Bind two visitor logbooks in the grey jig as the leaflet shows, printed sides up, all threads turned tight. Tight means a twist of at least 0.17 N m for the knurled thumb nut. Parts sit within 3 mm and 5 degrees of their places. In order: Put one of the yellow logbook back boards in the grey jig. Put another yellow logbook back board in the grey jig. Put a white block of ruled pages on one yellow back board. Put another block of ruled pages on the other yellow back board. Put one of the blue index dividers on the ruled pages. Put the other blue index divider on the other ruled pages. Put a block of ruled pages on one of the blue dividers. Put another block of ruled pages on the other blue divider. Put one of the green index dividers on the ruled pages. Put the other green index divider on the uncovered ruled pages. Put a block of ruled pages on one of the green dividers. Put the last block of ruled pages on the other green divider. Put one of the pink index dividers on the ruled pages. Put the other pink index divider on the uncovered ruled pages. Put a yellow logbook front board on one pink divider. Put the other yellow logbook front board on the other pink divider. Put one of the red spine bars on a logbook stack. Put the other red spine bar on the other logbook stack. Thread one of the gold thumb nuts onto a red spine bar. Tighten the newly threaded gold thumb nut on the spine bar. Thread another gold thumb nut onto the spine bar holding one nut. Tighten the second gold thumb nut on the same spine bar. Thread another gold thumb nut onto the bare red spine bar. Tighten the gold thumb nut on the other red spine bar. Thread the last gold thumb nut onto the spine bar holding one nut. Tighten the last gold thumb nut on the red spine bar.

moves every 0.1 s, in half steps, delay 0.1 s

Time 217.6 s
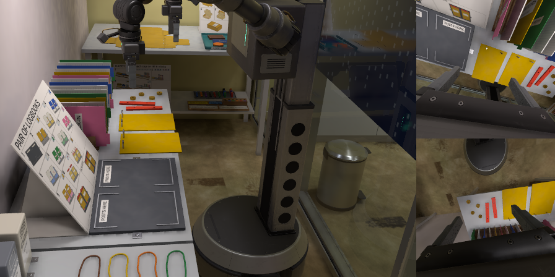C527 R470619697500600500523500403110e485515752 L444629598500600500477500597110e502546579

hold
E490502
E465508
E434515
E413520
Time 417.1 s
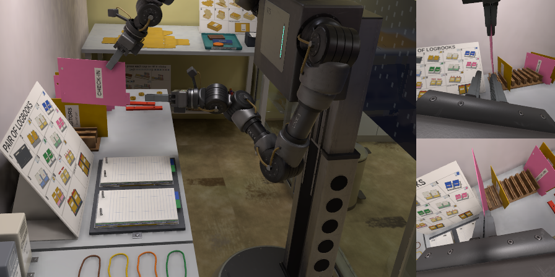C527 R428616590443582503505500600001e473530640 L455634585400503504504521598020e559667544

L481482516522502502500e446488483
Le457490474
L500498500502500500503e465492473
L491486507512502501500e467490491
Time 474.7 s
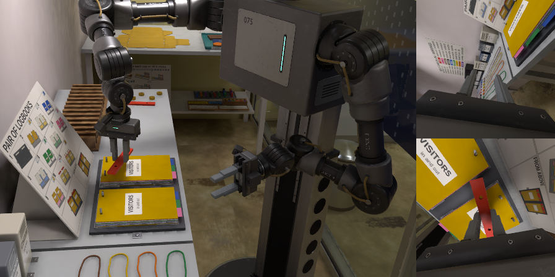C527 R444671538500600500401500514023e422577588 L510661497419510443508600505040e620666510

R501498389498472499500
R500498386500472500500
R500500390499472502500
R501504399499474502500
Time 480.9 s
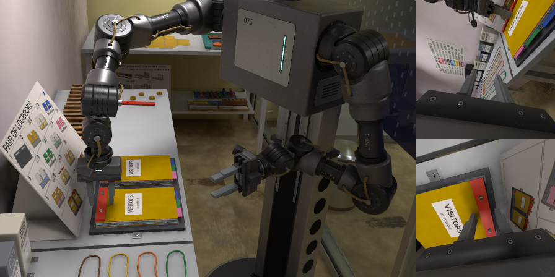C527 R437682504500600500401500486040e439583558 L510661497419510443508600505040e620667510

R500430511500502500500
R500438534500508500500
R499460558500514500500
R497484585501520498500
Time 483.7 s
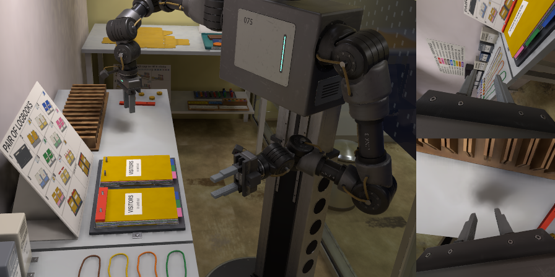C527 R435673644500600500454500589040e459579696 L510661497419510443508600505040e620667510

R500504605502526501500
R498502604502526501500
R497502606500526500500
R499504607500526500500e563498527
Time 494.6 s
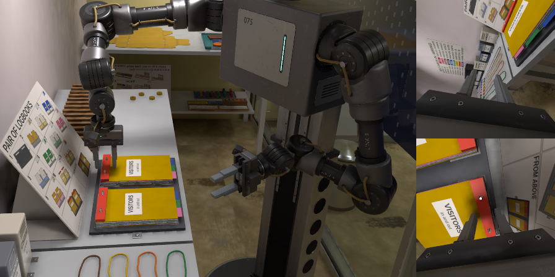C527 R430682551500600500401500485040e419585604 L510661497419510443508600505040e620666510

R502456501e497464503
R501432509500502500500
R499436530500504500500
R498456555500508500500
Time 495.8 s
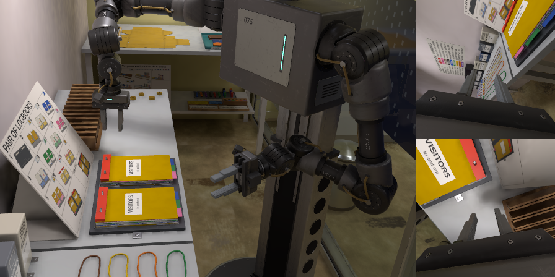C527 R429669593500600500400500503040e424576652 L510661497419510443508600505040e620666510

R497502606502514501500
R500502605500512500503
R499504607500512500500
R499504607502514501500
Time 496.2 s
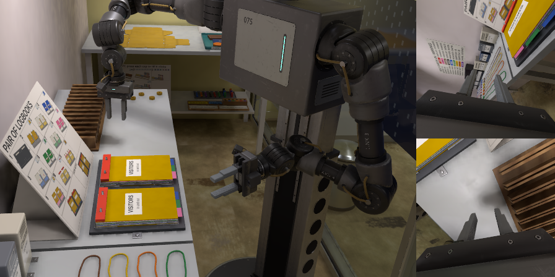C527 R428669616500600500401500513043e436577674 L510661497419510443508600505040e620666510

R497504606502514501500
R497504606500514500500
R500506605500514500500
R502508606500512500500e581510562
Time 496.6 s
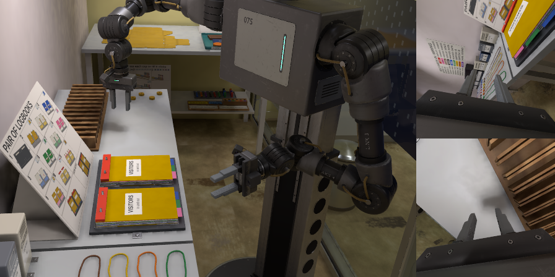C527 R428670639500600500403500523043e453578691 L510661497419510443508600505040e620666510

R501508608502512501500e578510554
R500508605502514501500e571500545
R500508605500514500500
R501508608500514500500
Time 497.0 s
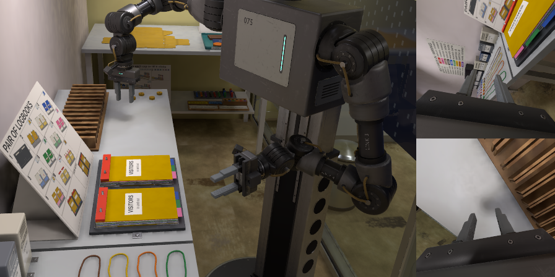C527 R428672662500600500405500532043e468578702 L510661497419510443508600505040e620666510

R501508608502514501500
R500508605502512501500
R500510605500512500500e539502515
R500510605500514500500e534502511
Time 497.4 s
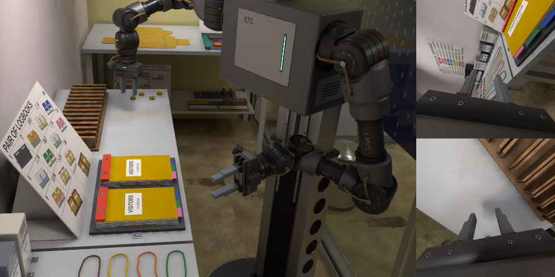C527 R428674687500600500409500542043e478578706 L510661497419510443508600505040e620666510

R500510605502514501500e523500507
R502506593502512501500e513498505
R500504554
R500500517
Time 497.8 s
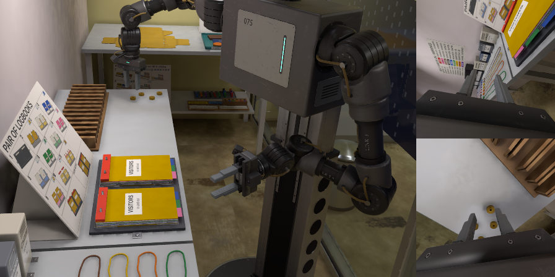C527 R428676705500600500413500550043e481578707 L510661497419510443508600505040e620667510

hold
hold
R501500498
hold
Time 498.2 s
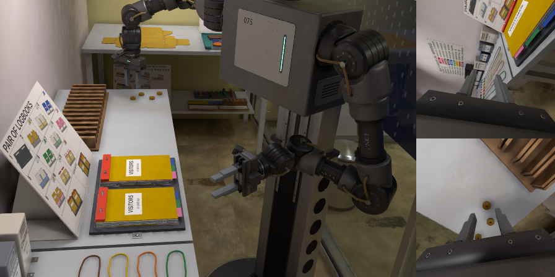C527 R428676706500600501413500550043e481577707 L510661497419510443508600505040e620667510

hold
hold
R497526501
R496552505
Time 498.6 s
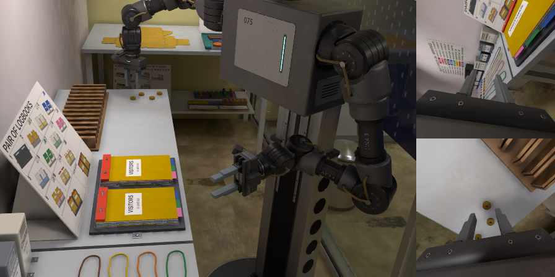C527 R428676706500600501413500550043e480578707 L510661497419510443508600505040e620667510

R496554505
R497540501
R501530498e491518496
R503526499499502502500
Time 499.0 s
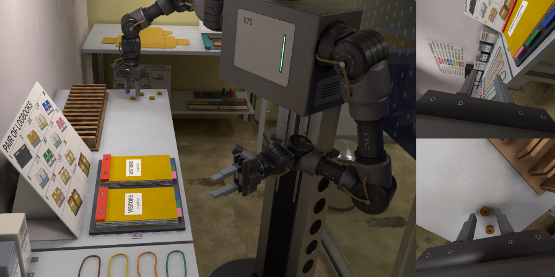C527 R427687706500600501413500549043e476581705 L510661497419510443508600505040e620666510

R500516500
R500506500500500500500
hold
hold
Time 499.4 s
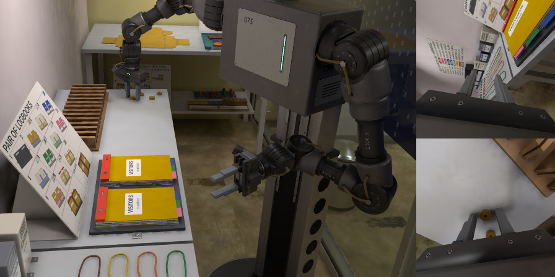C527 R427690706500600500413500550043e476582705 L510661497419510443508600505040e620666510

R500498500500500500469
hold
hold
hold
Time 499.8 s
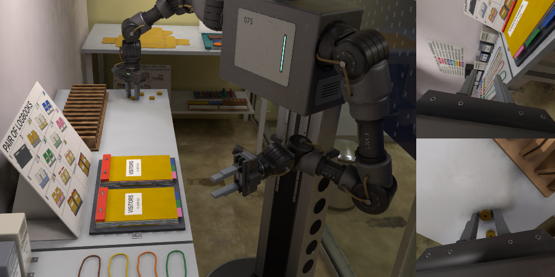C527 R427690706500600500413500550024e476582705 L510661497419510443508600505040e620666510

hold
hold
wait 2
R501484498
R501464498
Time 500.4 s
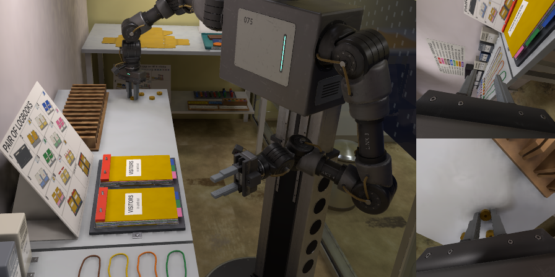C527 R427688706500600500413500550024e476582705 L510661497419510443508600505040e620666510

R502440490
R503424475500496500500
R503440448500486500500e519488507
R503466420498478499500
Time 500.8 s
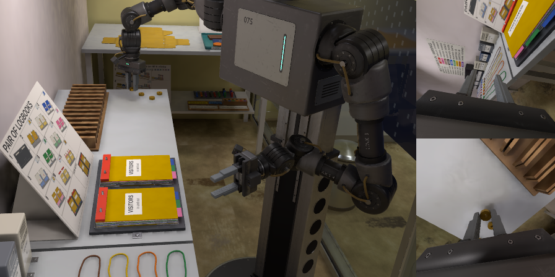C527 R428675701499600500411499546024e481578707 L510661497419510443508600505040e620666510

R502486402498472499500
R503494394501470498500
R504494390501472498500
R504494390498472499500e458508481
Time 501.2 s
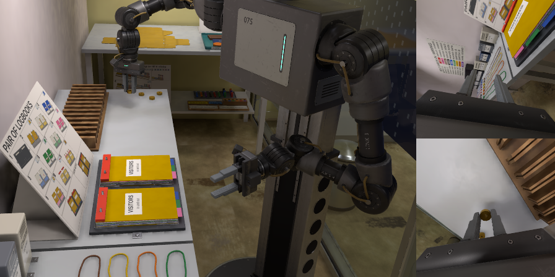C527 R428673679500600501404500527024e475577705 L510661497419510443508600505040e620666510

R504494390498470499500
R504494390500470500500
R504494390500472500500
R504492390498472499500
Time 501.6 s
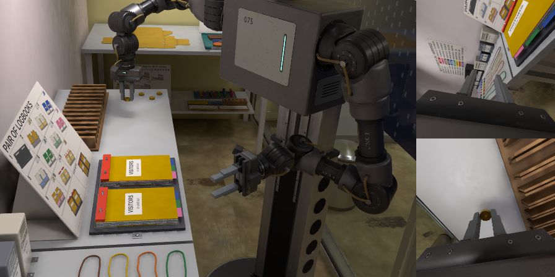C527 R429672652500600500400500503024e463578699 L510661497419510443508600505040e620666510

R504492392498472499500
R506494391500472500500
R506494391500470500500
R504494390500470500500
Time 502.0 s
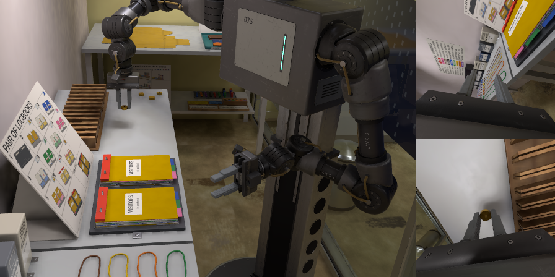C527 R430671632499600500401499484024e446578685 L510661497419510443508600505040e620666510

R504496390500472500500
R504496390498472499500e425498400
R504496390498472499500
R504496392500472500500
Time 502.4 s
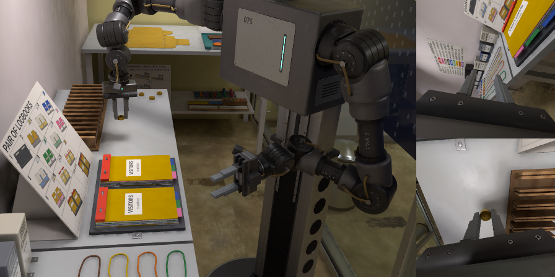C527 R431670609500600500407500464024e430578665 L510661497419510443508600505040e620666510

R504498390500470500500
R504498390500470500500e453484383
R504498390498472499500e463480380
R504498392500472500500
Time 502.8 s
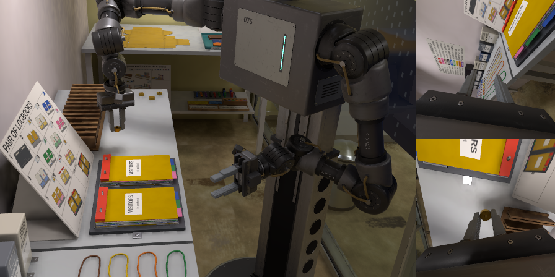C527 R432670585500600500417500445024e420576639 L510661497419510443508600505040e620666510

R504498390500470500500
R504500390500470500500
R504502390498472499500
R504502390498472499500
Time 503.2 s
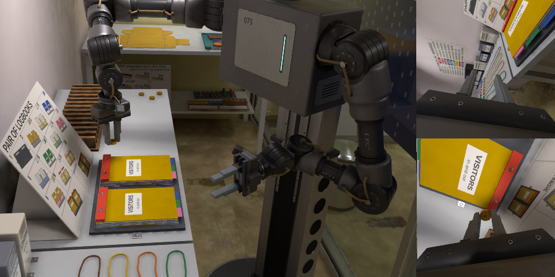C527 R433670562500600500431501428024e417576615 L510661497419510443508600505040e620666510

R504500392499472502500
R505500393499472502500
R504500390499470502500
R504502390500470500500e528494395
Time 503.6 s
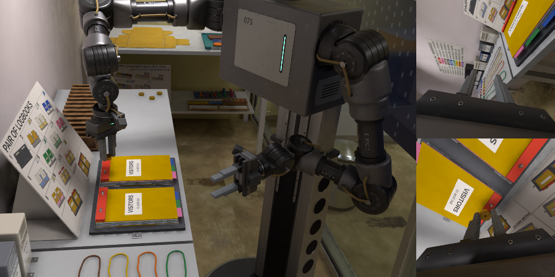C527 R434670539500600500448500415024e421577592 L510661497419510443508600505040e620666510

R504502390498472499500 Le502500501
R504500392497472501500
R504500390499470502500
R505504394500472500500
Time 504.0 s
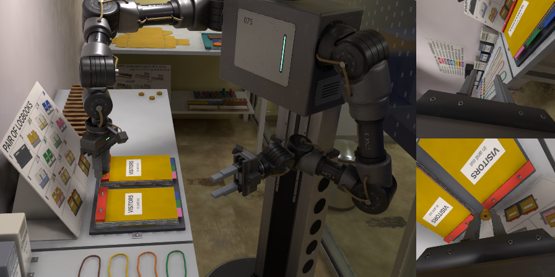C527 R435671516500600500467500406024e430576570 L510661497419510443508600505040e620666510

R504502392500472500500
R503504398499472502500
R503514432499482502500
R502522468497492501500
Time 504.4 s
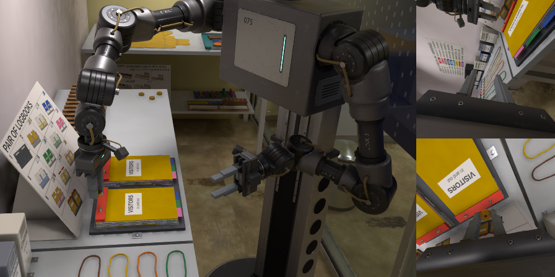C527 R436672495500600501485501401024e445578551 L510661497419510443508600506040e620666510

R498518493
hold
hold
R500500500
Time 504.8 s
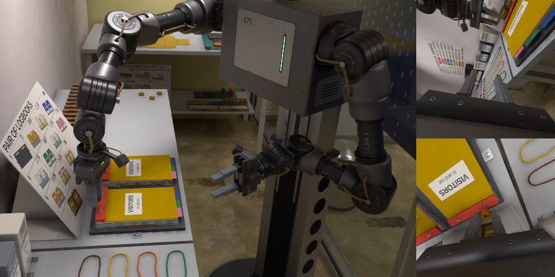C527 R436674495500600499486499401024e445580550 L510661497419510443508600505040e620666510

hold
hold
hold
hold
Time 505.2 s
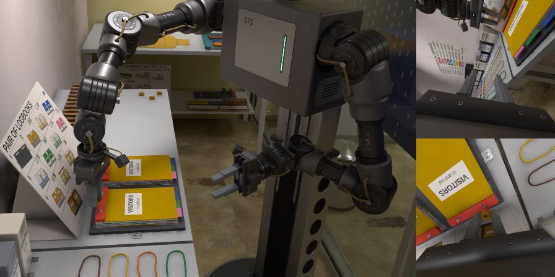C527 R436674494500600499486500401024e446580550 L510661497419510443508600505040e620666510

hold
hold
R503500499
R506504500502498501500
R508506501502496501500
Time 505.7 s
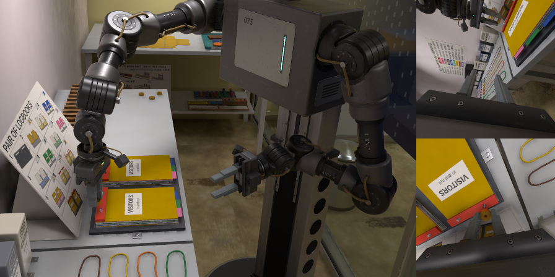C527 R436675494500600500486500401024e446580550 L510661497419510443508600505040e620666510

R509506499
R509506499500498500500
R509508499500498500500
R506510500500498500500
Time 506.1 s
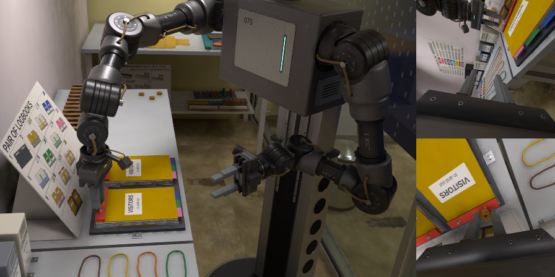C527 R438676494500600500488500401024e447581549 L510661497419510443508600505040e620666510

R504512500500498500500
R503512499
R500510500
R500506500
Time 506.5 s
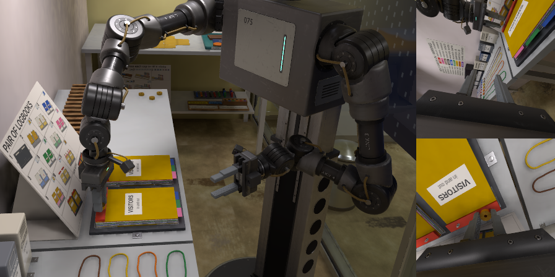C527 R439679494500600500489500401024e447583549 L510661497419510443508600505040e620666510

R500504500
hold
hold
R500502500
hold
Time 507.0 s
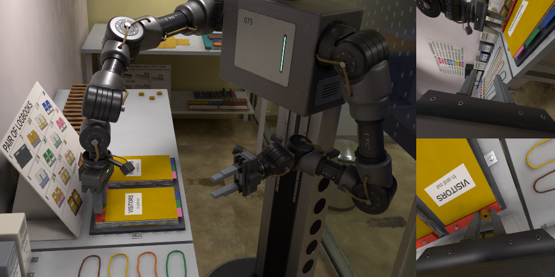C527 R439679494500600500489500401024e447583549 L510661497419510443508600505040e620666510

hold
R500502500500546500500
R500502500500592500500
R500502500500612500500
R500502500499614502500
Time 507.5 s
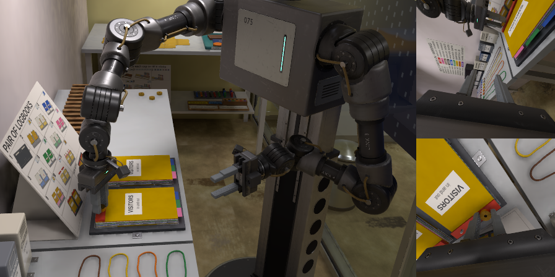C527 R439679494500600501449500414024e447586549 L510661497419510443508600505040e620666510

R500502500499614502500e500512506
R500502500500612500500e501500503
R500502500500614500500e502498501
R500502500499612502500e499500502
